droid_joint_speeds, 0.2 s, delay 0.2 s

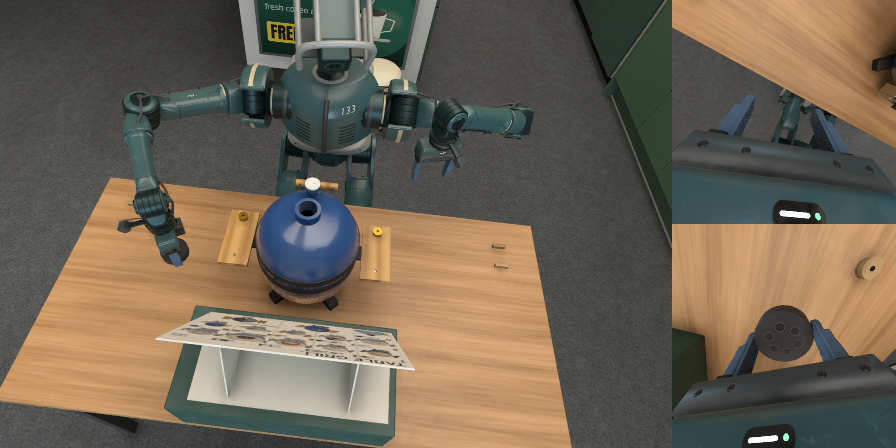R joints 111 57 -112 85 -79 86 -93, 506 -366 872, 1 0 -100, -87 -49 -1, 71. L joints 134 80 -93 133 -56 113 -105, 254 304 1002, 1 0 -100, 26 -97 0, 78. Torso joints 258. Base. Camera 1043 63 1879, -56 0 -83, -9 99 5

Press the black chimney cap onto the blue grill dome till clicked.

[0.30, -0.43, 0.14, -0.09, 0.32, 0.30, 0.35, 0.44, 0.01, -0.01, 0.01, -0.01, 0.01, 0.01, 0.00, 0.29, -0.005, 0.000, 0.000, 0.00]
